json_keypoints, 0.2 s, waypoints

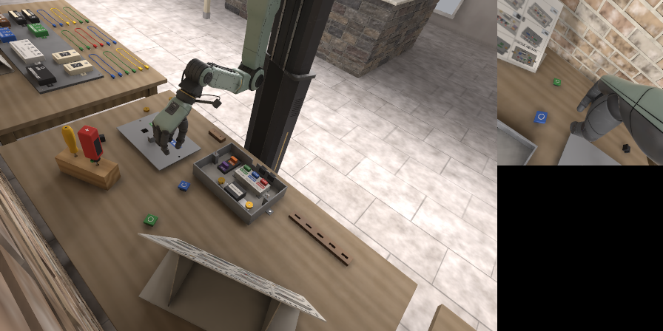R 479 190 149, 4 4 -100, 94 32 5, 14, tips 20 33 148, 20 79 150, 8 53 89, -13 48 79. Base. Camera 728 876 835, -47 -53 -71, -84 51 17
{"arm": {"points": [474.3, 185.3, 269.1, 462.6, 184.9, 148.5, 494.7, 195.9, 150.1], "thumb": [19.6, 32.9, 148.5], "index": [20.4, 79.4, 150.4], "middle": [8.4, 52.7, 89.3], "ring": [-13.4, 48.5, 79.3]}, "base": [0.0, 0.0, 0.000]}

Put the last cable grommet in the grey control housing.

{"arm": {"points": [505.6, 153.1, 269.0, 495.4, 151.4, 148.3, 525.6, 165.4, 150.2], "thumb": [20.0, 33.3, 148.5], "index": [21.0, 80.0, 150.4], "middle": [8.3, 52.7, 89.5], "ring": [-13.4, 48.1, 78.6]}}
